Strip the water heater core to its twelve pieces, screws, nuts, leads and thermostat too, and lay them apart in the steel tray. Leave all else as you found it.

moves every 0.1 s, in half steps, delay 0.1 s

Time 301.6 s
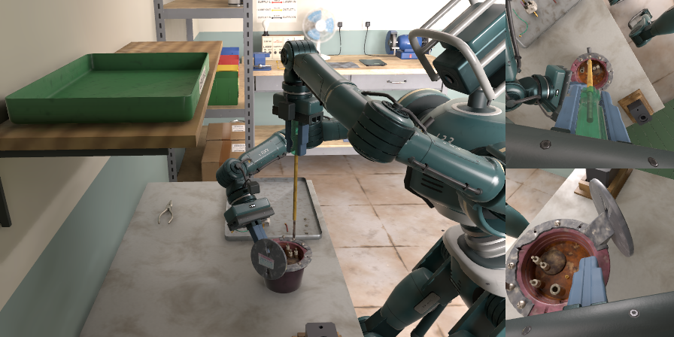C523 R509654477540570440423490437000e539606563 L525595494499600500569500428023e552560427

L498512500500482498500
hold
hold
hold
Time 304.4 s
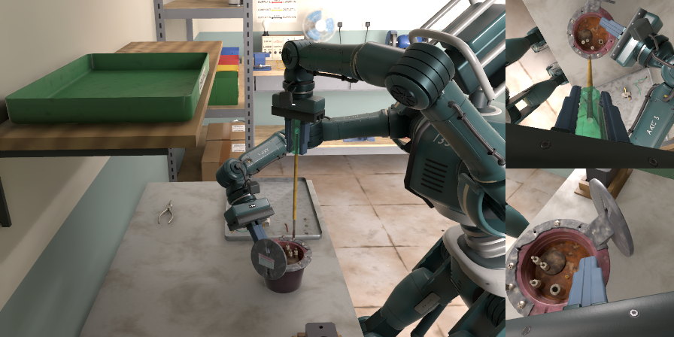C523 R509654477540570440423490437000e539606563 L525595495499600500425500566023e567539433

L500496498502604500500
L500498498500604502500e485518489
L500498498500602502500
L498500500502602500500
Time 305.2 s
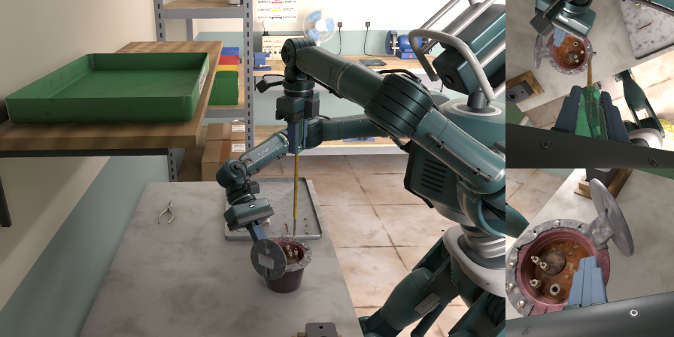C523 R509654477540570440423490437000e539605563 L525594494500600500573500568023e558550428

L498500499502604500500
L498500499502604500500
L498500499500602500500
L498502500500602500500e490516502
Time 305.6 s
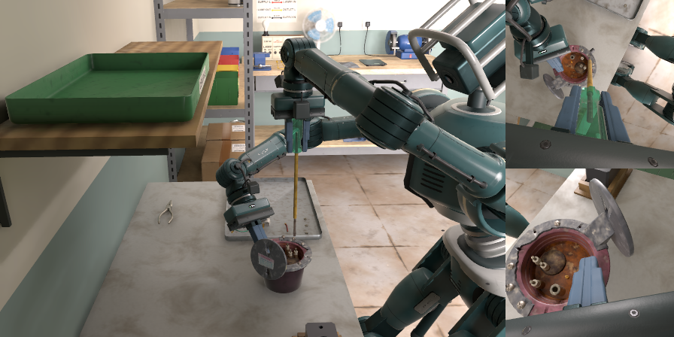C523 R509654477540570440423490437000e539605563 L525594494500600500600500505023e555554427

L496502501502602500500
L496502501502602500500
L498502500500596500500e500500500
L498502500500560500500
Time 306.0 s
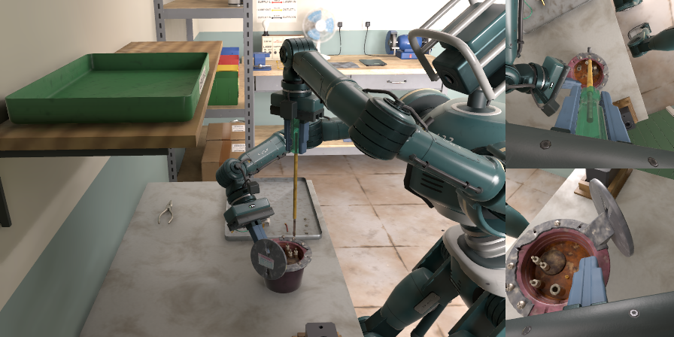C523 R509654477540570440423490437000e539605563 L524594494500600500575500434023e553558427

hold
L498500500500502500500
hold
hold
L498502499
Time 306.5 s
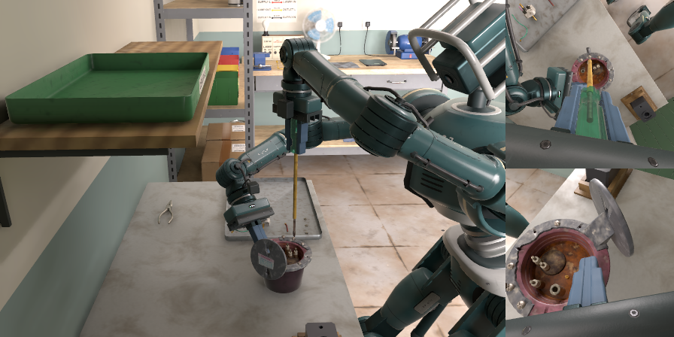C523 R509654477540570440423490437000e539605563 L524594494500600500563500422023e553557427

L496504499500502500500
L496504501
L498506500
L500510500
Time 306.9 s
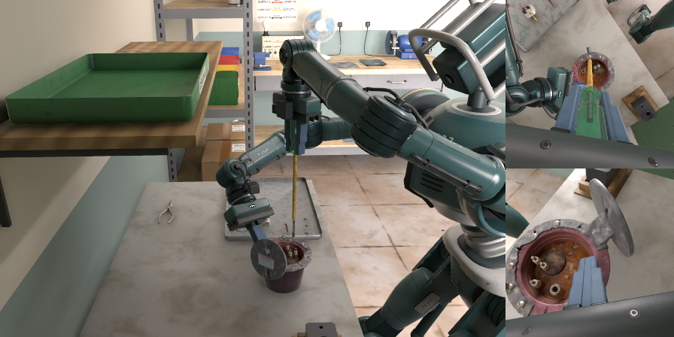C523 R509654477540570440423490437000e539605563 L524595494500600500562500421023e553558427

L500512500500496500500
L498512500500486500500
L496512499500476498500
L496512499500472498500
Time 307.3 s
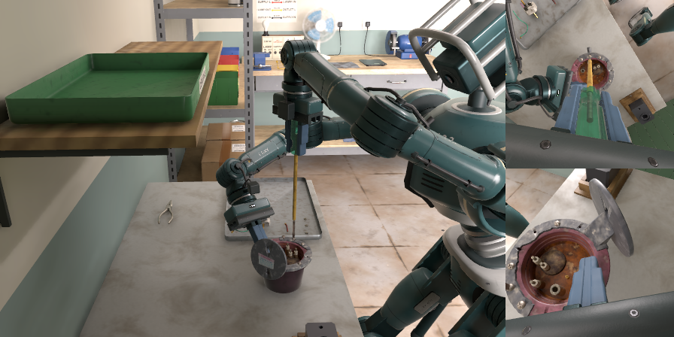C523 R509654477540570440423490437000e539605563 L524595494499600500567500426023e553558427

L498512500500472498500e504494499
L498512500500482500500
hold
hold
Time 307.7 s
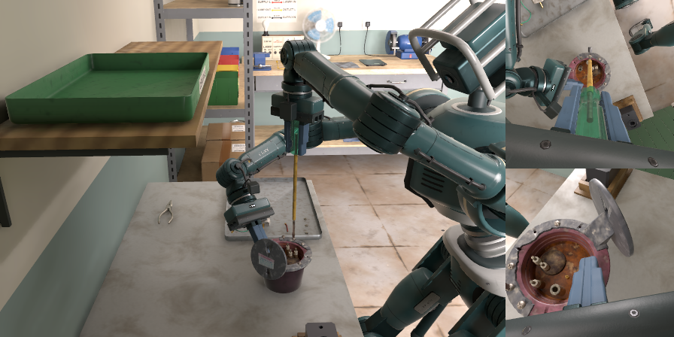C523 R509654477540570440423490437000e539605563 L524595494499600500578501437023e554556427

L498514500500450498500
L500514500500404498500
L500516500500388498500
L500516500500386498500e515478500
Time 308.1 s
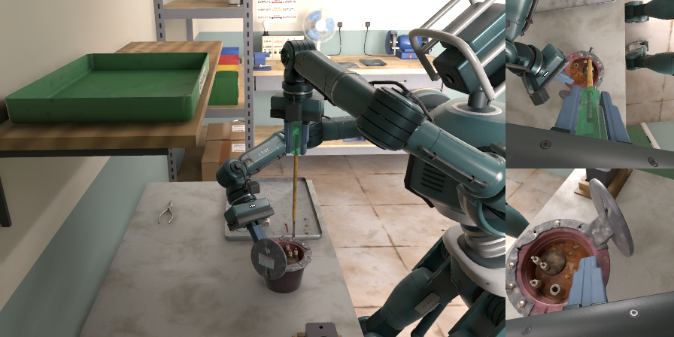C523 R509654477540570440423490437000e539605563 L524595494499600500597501477023e555554427

L500516502500386498500e516476504
L500516502500386498500e514478505
L499516502500386498500e514478507
L499516502500384498500e515478509
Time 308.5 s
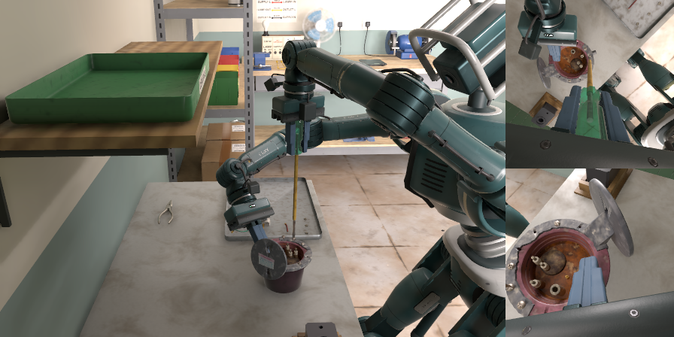C523 R509654477540570440423490437000e539605563 L525595494499600500581501559023e559549427

L499516502500384498500e517478510
L499516502500386498500e517478510
L499516502500386498500e517478512
L499516502500386498500e518478516
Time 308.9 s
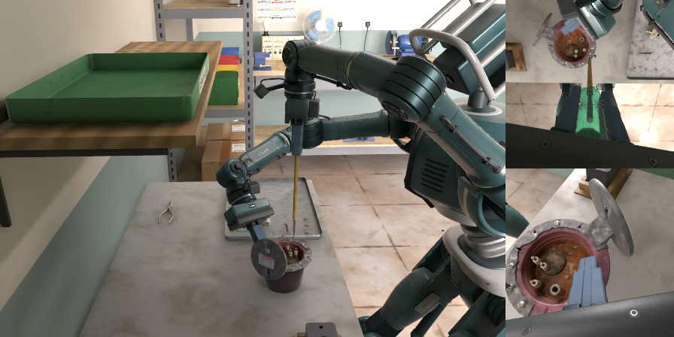C523 R509654477540570440423490437000e539605563 L525595494499600500509500600023e563543429

L499516502500384498500e521478517
L497516503500386498500e521478519
L497518503500386498500e520478522
L497518503500394498500e520480522
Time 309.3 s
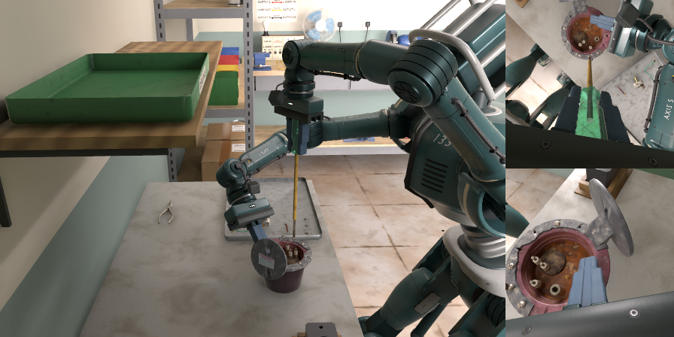C523 R509654477540570440423490437000e539606563 L525595494499600499431500572023e568537433

L497518503500432498500
L496518501501474498500
hold
L498518500
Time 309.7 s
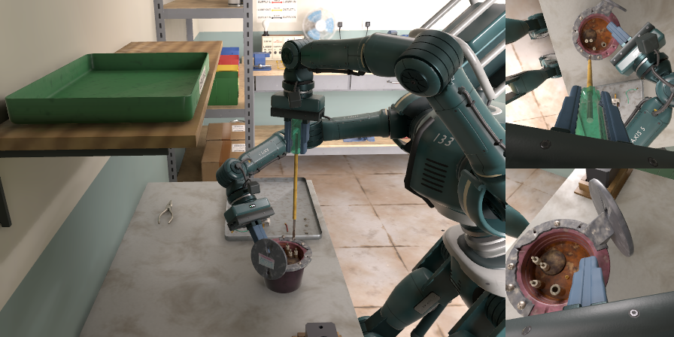C523 R509654477540570440423490437000e539605563 L525594494499600500408500539023e571534436

L499516502500506500500
L499506502500544500500
L498498500501584498500
L500496498501600498500
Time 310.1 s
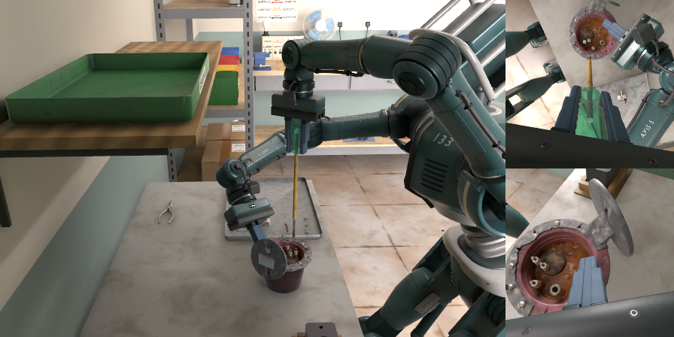C523 R509654477540570440423490437000e539606563 L525594495499600499420500560023e570535436

L500494498502602500500
L500498498502602501500e482518484
L500500498502602500500
L500500498500604500500
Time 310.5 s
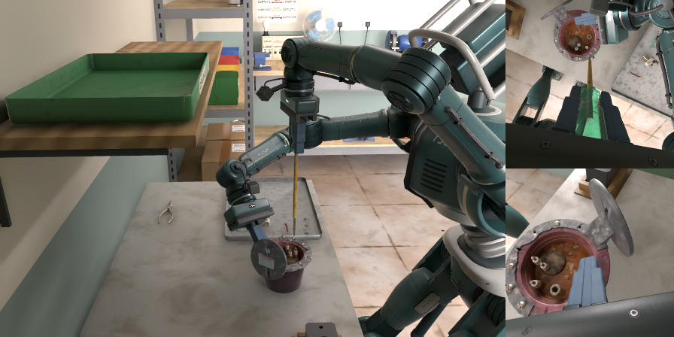C523 R509654477540570440423490437000e539605563 L525594494500600500485500599023e565540431

L498500499500602500500
L498500499502602500500
L498500499502604500500e485520491
L498502499502602500500
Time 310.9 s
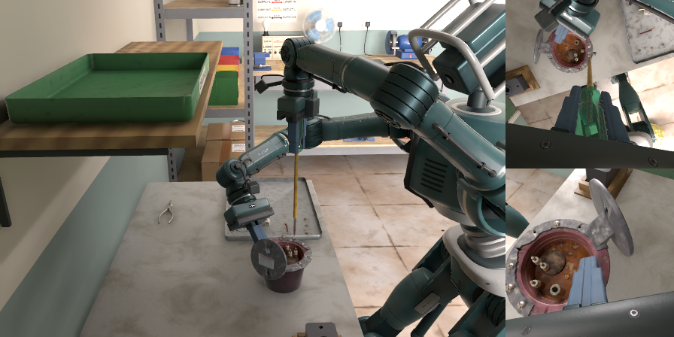C523 R509654477540570440423490437000e539605563 L525594494500600500559500580023e561546429

L498502500500602500500
L498500499500602502500
L498500499502604500500
L498502499502604500500e487520499
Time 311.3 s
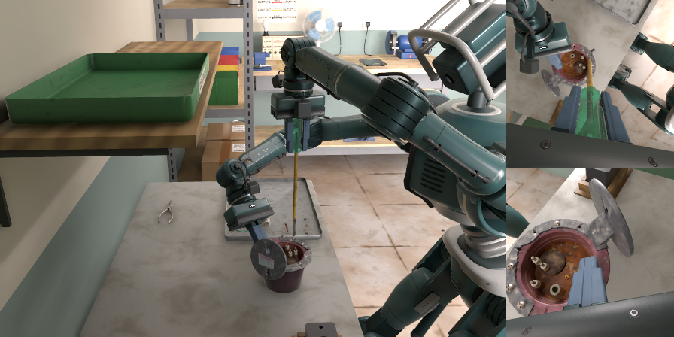C523 R509654477540570440423490437000e539605563 L525593494500600500600500505023e556552427

L496502501500602500500
L498500500500602500500
L498502500502596500500
L498502500500560500500
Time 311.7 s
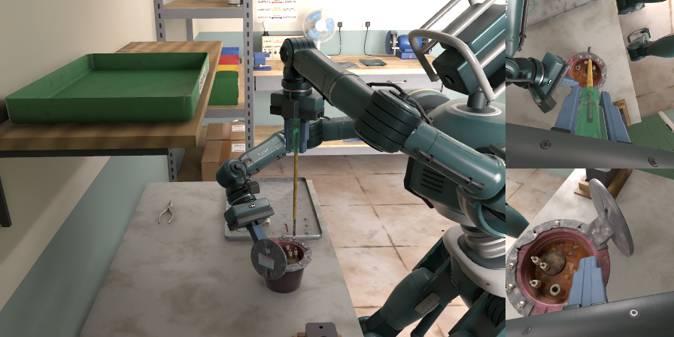C523 R509654477540570440423490437000e539606563 L524594494500600500581500441023e554555427

L498502500
L498500500500502500500
hold
hold
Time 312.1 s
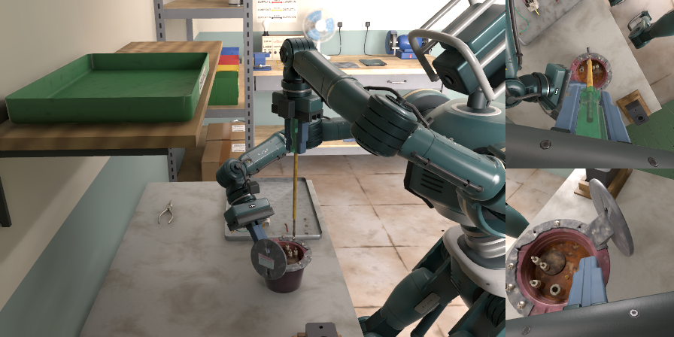C523 R509654477540570440423490437000e539606563 L524594494500600500569500428023e553557427

L498502500
L497504503
hold
L498506500
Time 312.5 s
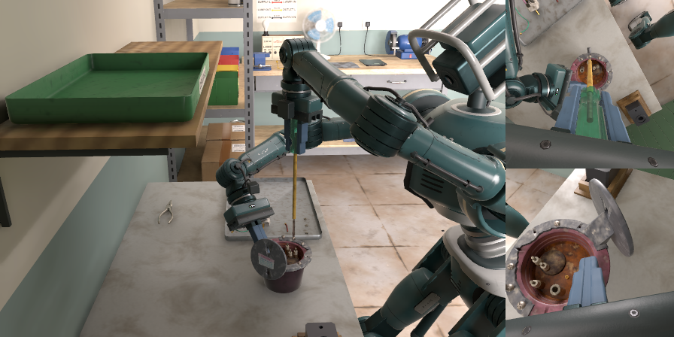C523 R509654477540570440423490437000e539606563 L524594494500600500569500428023e553557427

L500508498
L498512499
L498512500500488500500
L498512500498476500500
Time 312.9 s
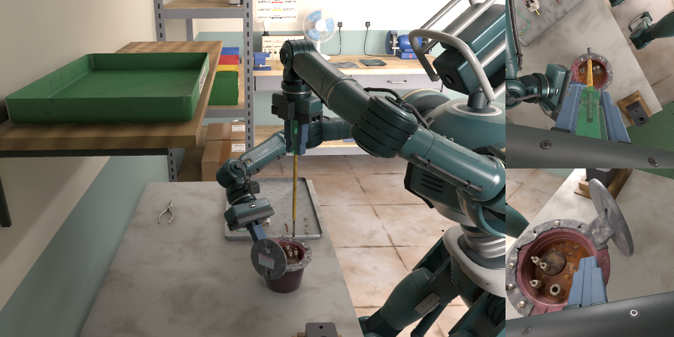C523 R509654477540570440423490437000e539606563 L524595494500600500570500429023e553558427

L498512500498472499500
L498512499500472498500
L498512499500482498500
hold
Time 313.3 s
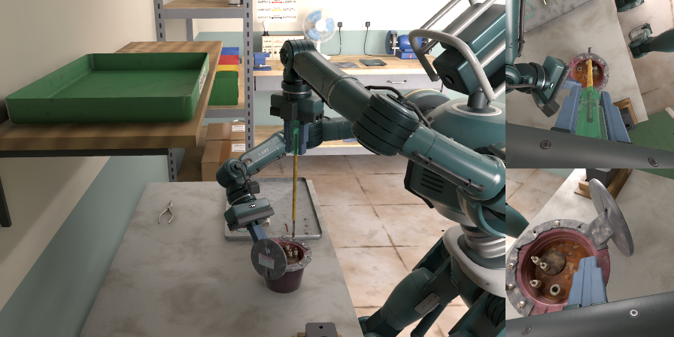C523 R509654477540570440423490437000e539606563 L524595494500600500583500444023e554557427

hold
hold
hold
L498512500500516500500e500500498
L500514500500530500500
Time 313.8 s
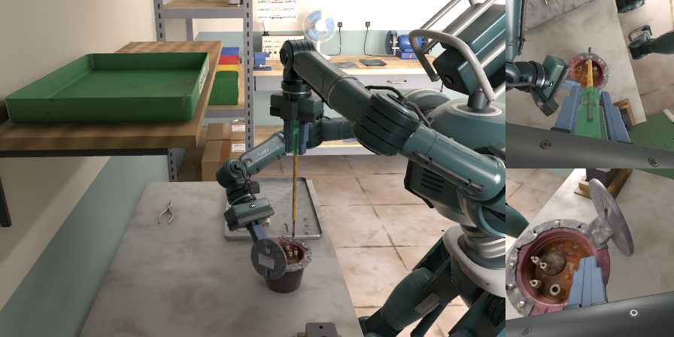C523 R509654477540570440423490437000e539606563 L524595494500600500580501440023e554556427

L500520500500522498500
L498526499
L498532499
L498540500498502499500
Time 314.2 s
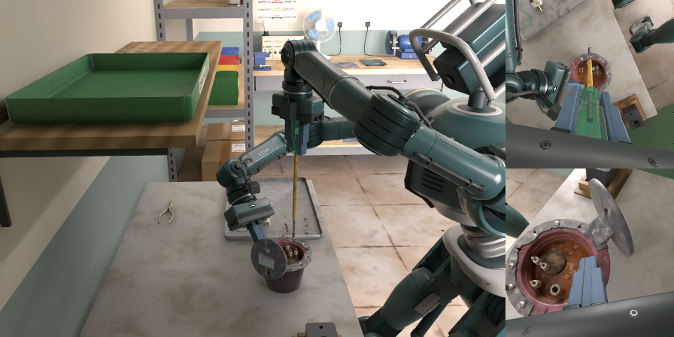C523 R509654477540570440423490437000e539605563 L524595494499600501574501433023e554557427

L496546501
L496550499497500497500
L494550500497492497500
L494550500497488497500
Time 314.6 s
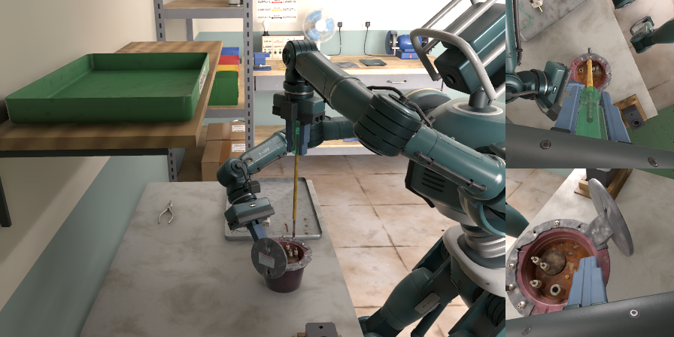C523 R509654477539570440423490437000e539605563 L525595494499600501575502434023e554557426

L494550500497490497500
hold
hold
L494550500497492497500
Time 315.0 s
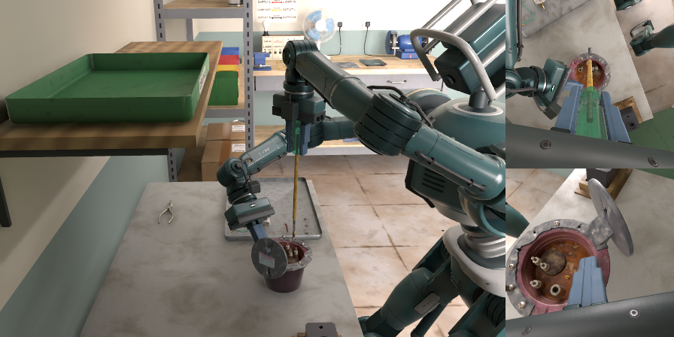C523 R509654477540570440423490437000e539605563 L525595494499600501578502438023e554557426

L494550500497484497500
L494550500497480497500
L494550500497480497500
L494550500497480497500
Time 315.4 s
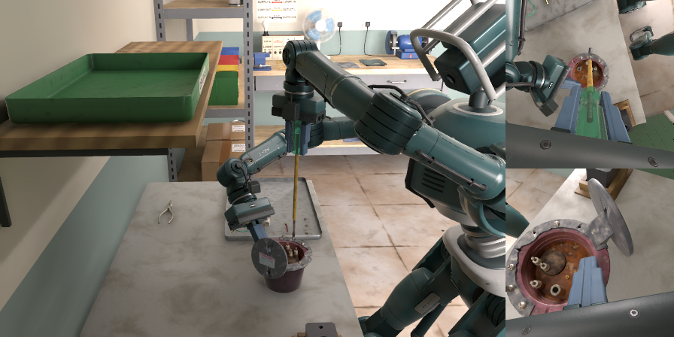C523 R509654477540570440423490437000e539605563 L525595494499600501585502448023e554556426

L493550498497480497500
L493550498497480497500
L494550500497480497500
L494550500497480497500
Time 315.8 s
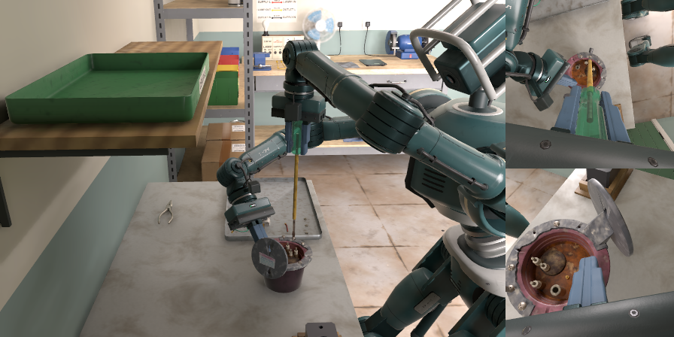C523 R509654477540570440423490437000e539605563 L525595494499600501592502461023e554556426

L496550499497484497500
L496550499497490497500
L494550500
hold
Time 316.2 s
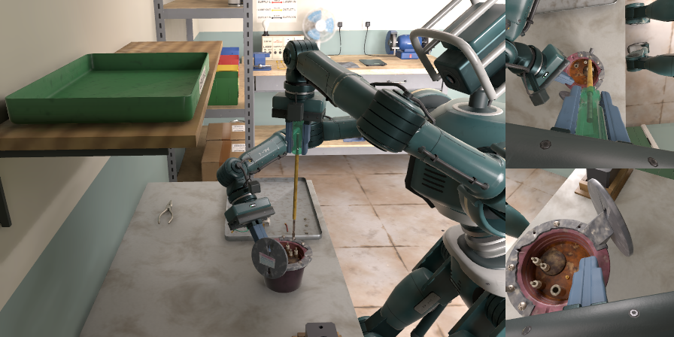C523 R509654477540570440423490437000e539605563 L525595494498600501595502468023e555555426

hold
L494544500
L494540500
L496536499
L496534499497502497500
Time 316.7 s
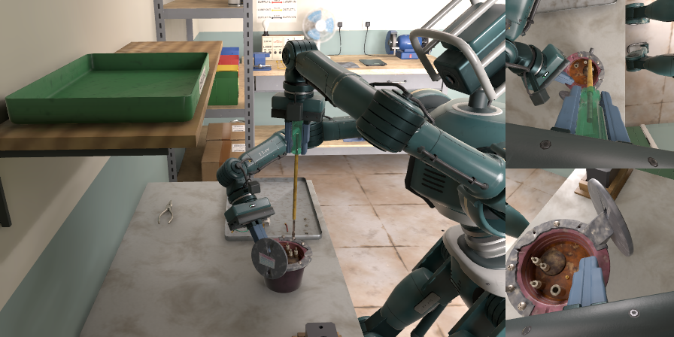C523 R509654477540570440423490437000e539606563 L525595494499600501595501469023e555555426

L496532499497512497500
L496532499498522499500
L496532499498528499500
L496532499498528499500
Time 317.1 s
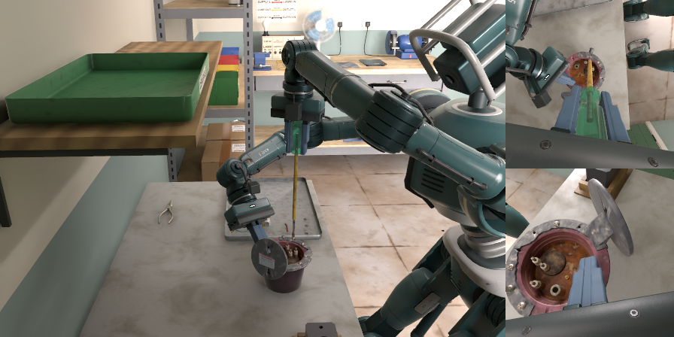C523 R509654477540570440423490437000e539606563 L525595494499600501591502458023e554556426

L496532499497528497500
L496532499498528499500
L496532501498528499500e494510500
L496532501498526499500
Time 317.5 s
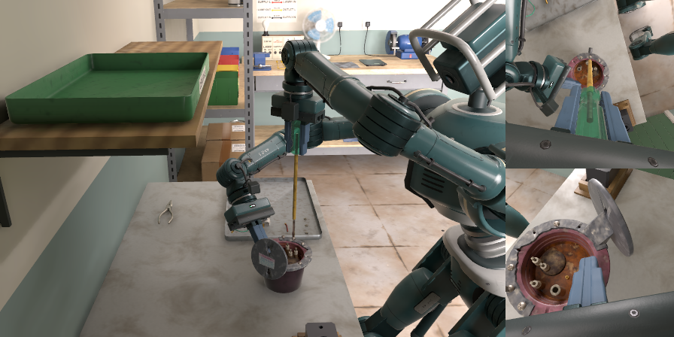C523 R509654477540570440423490437000e539605563 L525595494499600501581501441023e554557426

L496532501498518499500
L496532499
hold
hold
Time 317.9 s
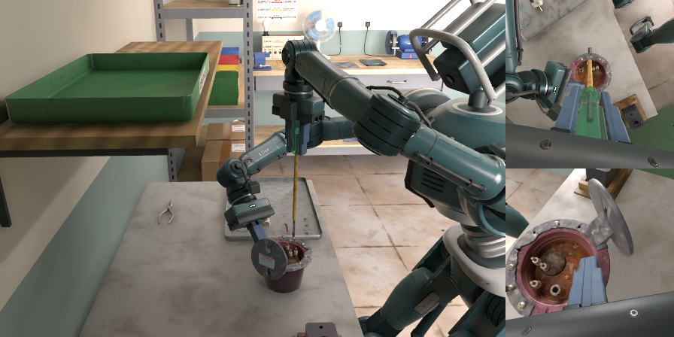C523 R509654477540570440423490437000e539605563 L525595494499600501574501433023e554557426

L496526499
L496518499
L496508501
L496500501
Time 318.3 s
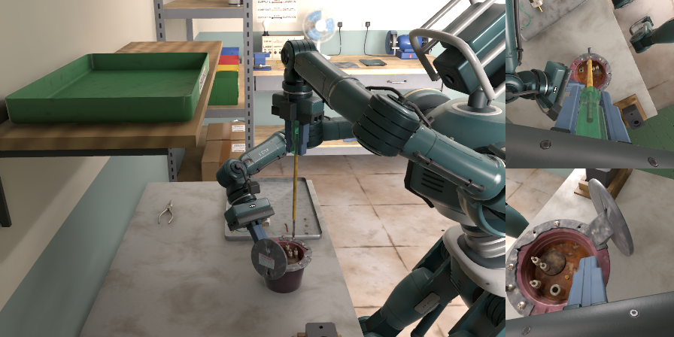C523 R509654477540570440423490437000e539605563 L524595494499600501574501433023e554557426

L498490500
L500482498500502500500
L503482497500508500500
L504490493500512500500
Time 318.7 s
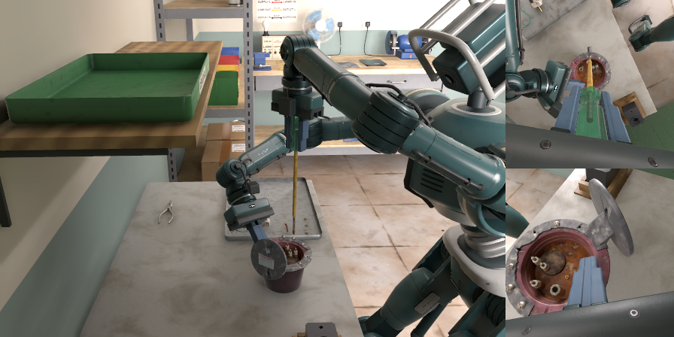C523 R509654477540570440423490437000e539605563 L524592494499600500573500432023e554556427

L508498490500514500500
L511502487500516498500
L513504486500518498500
L513504484500516500500
